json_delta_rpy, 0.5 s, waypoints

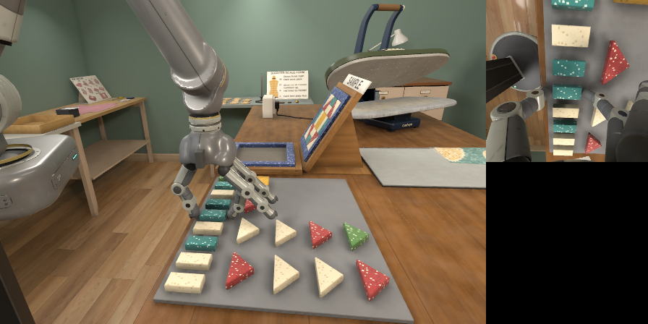R 449 -84 31, 0 0 -100, 91 -42 0, 60, tips 0 -43 176, 30 125 157, 0 40 178, -30 125 157. Base. Camera 365 -609 340, 26 89 -36, 95 -30 -4

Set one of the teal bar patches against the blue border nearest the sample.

{"arm": {"position": {"x": -0.1, "y": 0.0, "z": -0.4}, "rotation": {"roll": 0.0, "pitch": 0.1, "yaw": 0.0}, "grip": 0.25, "thumb": {"thumb_x": 0.0, "thumb_y": 6.2, "thumb_z": 0.1}, "index": {"index_x": 0.0, "index_y": -1.3, "index_z": 1.6}, "middle": {"middle_x": 0.0, "middle_y": -5.0, "middle_z": 0.0}, "ring": {"ring_x": 0.0, "ring_y": -1.9, "ring_z": 1.5}}, "base": {"forward": 0.2, "left": 0.0, "turn_left": 0.0}}
